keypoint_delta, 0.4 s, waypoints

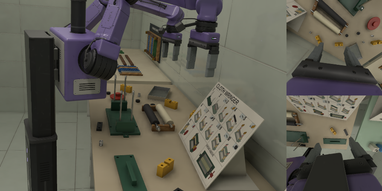R 203 217 955, 0 100 0, 44 0 -90, 94. L 159 289 1496, 0 100 0, -60 0 80, 68. Base. Camera 605, 3 32 95, 100 -8 0

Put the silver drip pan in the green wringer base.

R500500500 L483571591499499477501499522 B500500500
